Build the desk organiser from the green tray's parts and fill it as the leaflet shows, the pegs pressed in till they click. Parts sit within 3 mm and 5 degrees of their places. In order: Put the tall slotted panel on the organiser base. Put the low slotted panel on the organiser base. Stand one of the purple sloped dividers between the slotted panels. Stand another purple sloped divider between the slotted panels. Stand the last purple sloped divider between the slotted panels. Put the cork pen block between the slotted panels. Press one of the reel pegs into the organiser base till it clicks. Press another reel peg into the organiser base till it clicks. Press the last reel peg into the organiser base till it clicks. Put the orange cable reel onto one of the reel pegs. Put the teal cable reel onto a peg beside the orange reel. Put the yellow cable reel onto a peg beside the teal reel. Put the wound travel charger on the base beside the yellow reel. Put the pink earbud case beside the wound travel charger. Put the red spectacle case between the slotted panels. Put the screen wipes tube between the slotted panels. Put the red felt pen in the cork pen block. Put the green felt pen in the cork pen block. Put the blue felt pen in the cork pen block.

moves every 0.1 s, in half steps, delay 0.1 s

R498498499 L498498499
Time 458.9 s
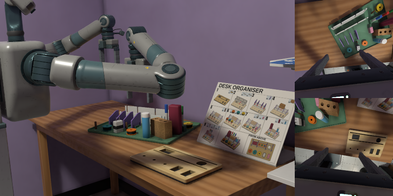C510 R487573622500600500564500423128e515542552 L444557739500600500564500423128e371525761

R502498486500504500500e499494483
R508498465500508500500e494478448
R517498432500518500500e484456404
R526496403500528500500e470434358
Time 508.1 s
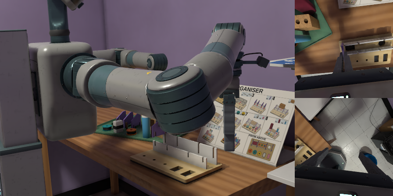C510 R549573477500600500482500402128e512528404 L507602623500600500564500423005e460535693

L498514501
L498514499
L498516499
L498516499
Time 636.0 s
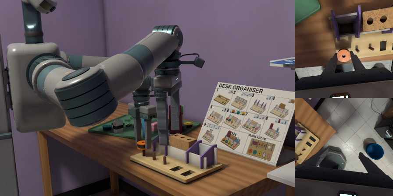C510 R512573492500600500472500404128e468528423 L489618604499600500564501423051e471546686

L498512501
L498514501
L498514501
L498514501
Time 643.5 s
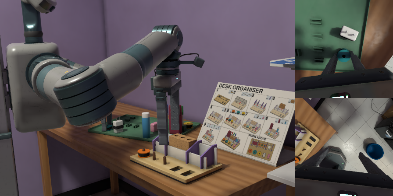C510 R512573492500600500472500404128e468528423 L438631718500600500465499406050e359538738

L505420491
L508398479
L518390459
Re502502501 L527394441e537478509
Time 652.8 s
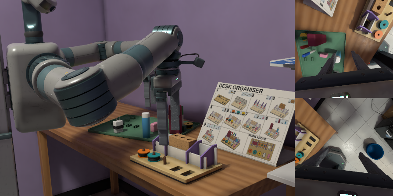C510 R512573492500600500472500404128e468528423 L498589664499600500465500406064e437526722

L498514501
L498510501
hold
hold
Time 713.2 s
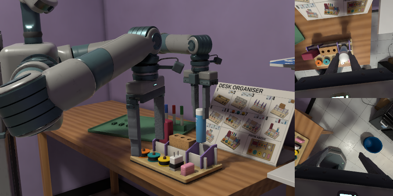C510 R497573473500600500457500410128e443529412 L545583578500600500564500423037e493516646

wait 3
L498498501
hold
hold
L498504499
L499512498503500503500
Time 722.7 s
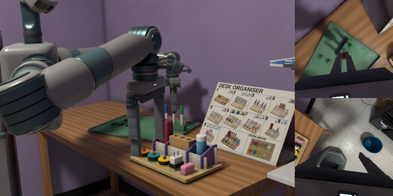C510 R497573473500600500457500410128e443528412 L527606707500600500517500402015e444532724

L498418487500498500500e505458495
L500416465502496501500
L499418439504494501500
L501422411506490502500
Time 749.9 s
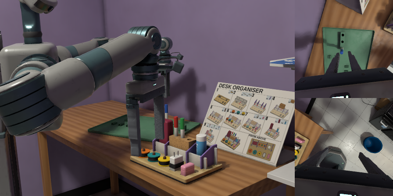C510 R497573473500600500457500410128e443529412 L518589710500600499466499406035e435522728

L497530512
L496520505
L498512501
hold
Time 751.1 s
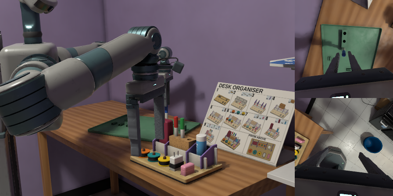C510 R497573473500600500457500410128e443529412 L518602712500600500466500406035e434527729

L498532499
hold
hold
hold
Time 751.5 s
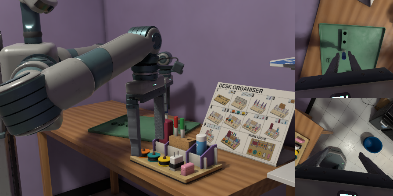C510 R497573473500600500457500410128e443529412 L518607712500600500466500406035e434530729

hold
L498498501500500500472
hold
hold
hold
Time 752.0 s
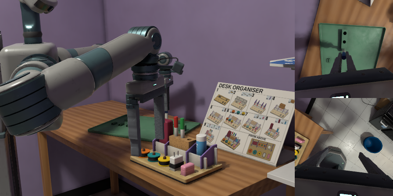C510 R497573473500600500457500410128e443529412 L518607713500600500466500406016e434530729

L498494499
L498474499e505482497
L498448499
L500414494
L501388484
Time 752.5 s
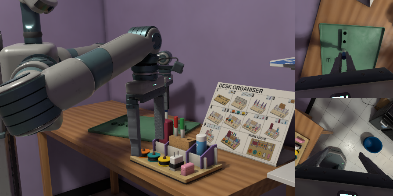C510 R497573473500600500457500410128e443529412 L518604713500600500466500406015e434529729

L503378459502500501500
L507378433504500499500
L510390407e538446476
L513402387504500499500e546448469
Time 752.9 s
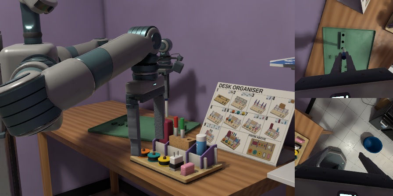C510 R497573473500600500457500410128e443529412 L518588708500600500466500406015e435522728

L515418373504500499500e557450462
L516432365506500500500e563454455
L517442361507500498500e569456449
L516450357507500498500
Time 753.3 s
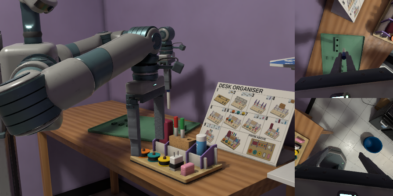C510 R497573473500600500457500410128e443529412 L521574690501600504466504406015e442514723

L516456355507500498500
L516462355507500498500
L517466353507500496500
L517470353507500496500e583462413
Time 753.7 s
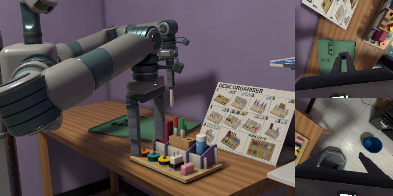C510 R497573473500600500457500410128e443529412 L523567668502600508466508406015e453508714

L517472353507500496500e581460407
L515474352507500496500e581460398
L515474352507500498500e579466391
L517476353507500498500e577468385
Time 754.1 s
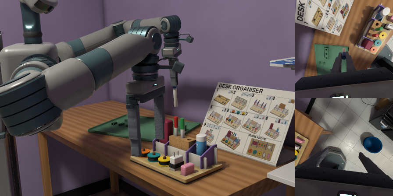C510 R497573473500600500457500410128e443529412 L526563646504599513466513407015e465502700

L517476353507500496500
L518476351507500496500
L516476351507502496500
L517476353507502496500
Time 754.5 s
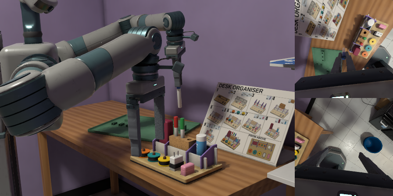C510 R497573473500600500457500410128e443529412 L529559623506598517467518407015e476497682

L515478361e547478364
L514480371505500497500
L512488391505500497500
L508500413
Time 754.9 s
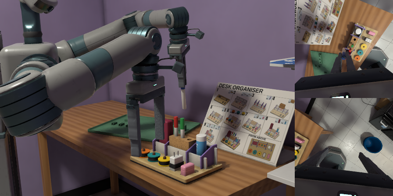C510 R497573473500600500457500410128e443529412 L531556601507598521466522408015e484493661

L507522433
L504544449501500498500
L503578461
L502604470501500498500e522554473
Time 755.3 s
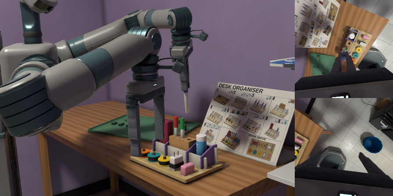C510 R497573473500600500457500410128e443529412 L532558589508597522467524409015e487494649

L500614479
L499604487
L497578495
L498550499
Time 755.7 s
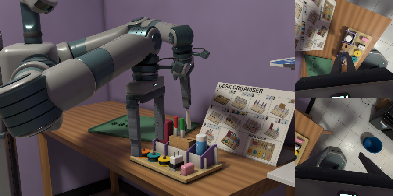C510 R497573473500600500457500410128e443529412 L533574585508597523467524409015e490502646

L496526501
L498514501
hold
hold
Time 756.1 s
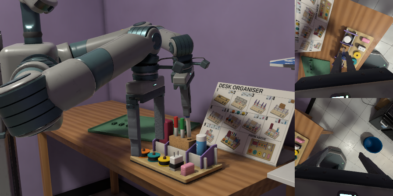C510 R497573473500600500457500410128e443529412 L533581585508597523467524409015e491506646

L498500501
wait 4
L497498503
hold
hold
L496500501
L496504499
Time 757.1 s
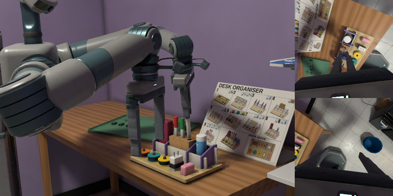C510 R497573473500600500457500410128e443529412 L533581585508597523467524409015e491507646

L497506497
L497508497
L497506497
L495504496
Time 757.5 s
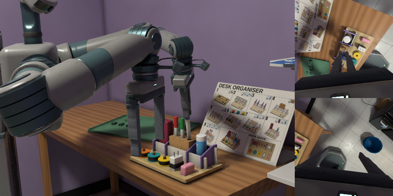C510 R497573473500600500457500410128e443529412 L533582584508597523467524409015e492507646

L495502496
L498502501496500501500
L500502506493500502500
L501502511489500503500
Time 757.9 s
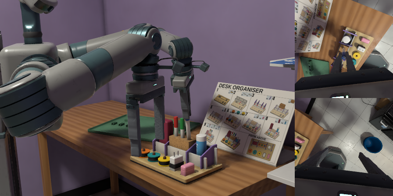C510 R497573473500600500457500410128e443529412 L533583584508597523467524409015e492508646

L501500513486500504500
L501500513486500504500
L501500511486500504500
L502500513486500504500
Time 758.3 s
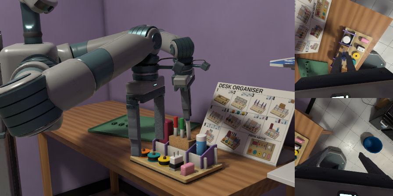C510 R497573473500600500457500410128e443529412 L533584585506598517466518408015e491509650

L502500513486500504500
L502500513486500504500
L502502513486500504500
L501502513488500505500
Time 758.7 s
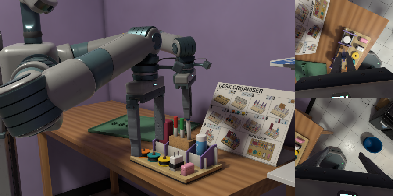C510 R497573473500600500457500410128e443529412 L534584587504599510466511407015e491512655

L501504513488500505500
L501506511489500503500
L501508511491500504500
L500510508493500502500
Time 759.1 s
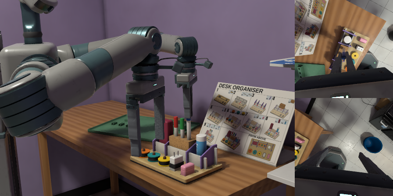C510 R497573473500600500457500410128e443529412 L535585589501600504466504406015e490514660

L498512506
L497514503
L498514501
L498514501
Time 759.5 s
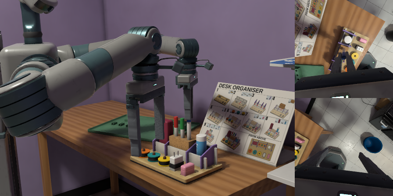C510 R497573473500600500457500410128e443529412 L535587589500600501466501406015e490516662

L498514501e501504498
L498514501
L498514501
L498512501
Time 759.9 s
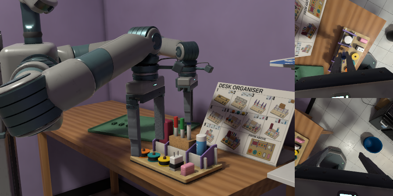C510 R497573473500600500457500410128e443529412 L535589589500600501466501406015e490517662

L498514501
L498514501
L498514501
L498514501
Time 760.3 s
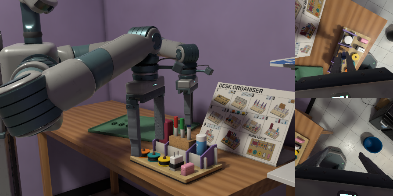C510 R497573473500600500457500410128e443529412 L535592589500600501466501406015e490518662

L498514501
L498514501
L498514501
L498510501
